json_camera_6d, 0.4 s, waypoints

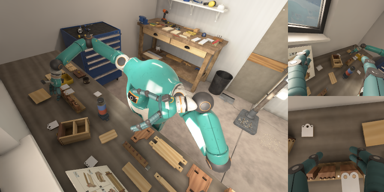R -630 -2 951, -32 83 45, -71 -53 47, 67, tips 0 -42 145, 12 42 146, -12 42 147. L -30 47 496, -98 11 17, -2 -89 45, 126, tips 0 75 145, 12 -74 147, -12 -74 147. Base. Camera 1673, 9 -72 -69
{"right": {"position": [-0.630, -0.002, 0.951], "rotation": [-0.626, 0.169, -0.761, -0.710, -0.528, 0.467], "gripper": 0.067, "thumb": [0.000, -0.042, 0.145], "index": [0.012, 0.042, 0.146], "middle": [-0.012, 0.042, 0.147]}, "left": {"position": [-0.030, 0.047, 0.496], "rotation": [-0.205, -0.438, -0.875, -0.021, -0.892, 0.451], "gripper": 0.126, "thumb": [0.000, 0.075, 0.145], "index": [0.012, -0.074, 0.147], "middle": [-0.012, -0.074, 0.147]}, "base": [0.000, 0.000, 0.000]}

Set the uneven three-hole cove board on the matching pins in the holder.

{"right": {"position": [-0.615, 0.109, 0.864], "rotation": [-0.686, 0.317, -0.655, -0.696, -0.551, 0.461], "gripper": 0.067, "thumb": [0.000, -0.042, 0.145], "index": [0.012, 0.042, 0.146], "middle": [-0.012, 0.042, 0.146]}, "left": {"position": [-0.030, 0.048, 0.496], "rotation": [-0.205, -0.437, -0.876, -0.020, -0.893, 0.450], "gripper": 0.126, "thumb": [0.000, 0.075, 0.145], "index": [0.012, -0.074, 0.147], "middle": [-0.012, -0.074, 0.147]}, "base": [0.000, 0.000, 0.000]}
